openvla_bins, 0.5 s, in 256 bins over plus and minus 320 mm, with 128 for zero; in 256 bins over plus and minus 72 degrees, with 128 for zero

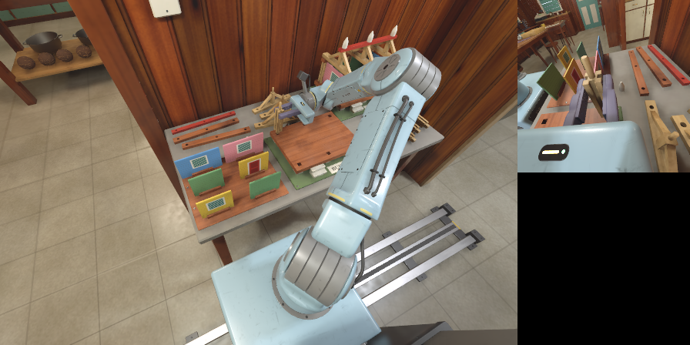R 64 -198 736, -91 34 -24, -42 -74 53, 21. Base. Camera 610, 0 -58 -81

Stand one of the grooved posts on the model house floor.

128 131 132 128 128 128 0 128 128 128
